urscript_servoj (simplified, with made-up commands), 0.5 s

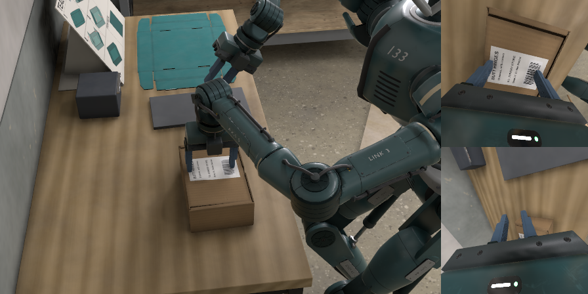R joints 111 49 -106 128 -115 76 -8, 464 -166 176, 59 0 -81, -81 -4 -59, 27. L joints 76 19 -75 85 78 -91 156, 498 25 84, 4 -13 -99, -100 -4 -3, 87. Torso joints 337. Base. Camera 586 1024 970, -8 -76 -64, -99 12 -2
right: servoj([1.9393, 0.8510, -1.8567, 2.2384, -2.0130, 1.3185, -0.1436])
right: rq_move(191)
left: servoj([1.3344, 0.3274, -1.3130, 1.4890, 1.3535, -1.5931, 2.7283])
left: rq_move(53)
set_torso([0.337])
set_base([0.000, 0.000, 0.0000])

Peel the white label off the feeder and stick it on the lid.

right: servoj([1.9475, 0.8764, -1.8540, 2.2171, -1.9833, 1.3125, -0.1963])
right: rq_move(184)
left: servoj([1.3208, 0.3388, -1.3116, 1.5098, 1.3597, -1.5923, 2.7383])
left: rq_move(37)
set_base([0.000, 0.000, 0.0001])
